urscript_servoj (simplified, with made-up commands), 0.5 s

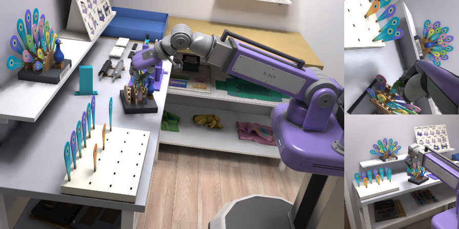R joints -6 106 39 -14 -64 -21, 677 18 122, 15 -43 -89, 94 34 0, 0, tips 15 41 122, 24 53 121, 6 53 123, -8 29 64, -17 31 57. Torso joints 493. Base. Camera 535 1206 698, 1 -86 -51, -99 -7 11
servoj([-0.1068, 1.8522, 0.039, -0.2397, -1.1121, -0.3740])
rq_move(255)
set_thumb([0.015, 0.041, 0.122])
set_index([0.024, 0.053, 0.121])
set_middle([0.006, 0.053, 0.123])
set_ring([-0.008, 0.029, 0.064])
set_little([-0.017, 0.031, 0.057])
set_torso([0.493])
set_base([0.000, 0.000, 0.0000])

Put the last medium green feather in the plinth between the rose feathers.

servoj([-0.0909, 1.8321, 0.038, -0.2245, -1.0885, -0.3951])
set_thumb([0.016, 0.056, 0.116])
set_index([0.023, 0.048, 0.120])
set_middle([0.006, 0.045, 0.119])
set_ring([-0.009, 0.029, 0.062])
set_little([-0.016, 0.031, 0.057])
